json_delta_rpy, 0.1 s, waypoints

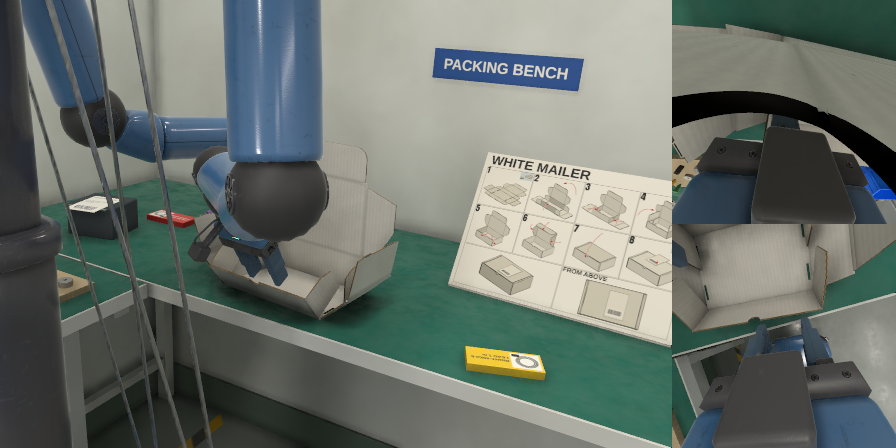R 323 -36 98, 50 -1 -86, -1 -100 1, 47. L 475 115 70, 1 0 -100, -1 -100 0, 0. Base. Camera -427 -645 502, 80 51 -31, 55 -83 6

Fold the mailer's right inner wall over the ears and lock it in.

{"right": {"position": {"x": -12.1, "y": 24.6, "z": -50.4}, "rotation": {"roll": 3.2, "pitch": -0.8, "yaw": 0.3}}, "left": {"position": {"x": 2.6, "y": 0.6, "z": -5.4}, "rotation": {"roll": 0.1, "pitch": 0.5, "yaw": -0.1}, "grip": 0.01}}
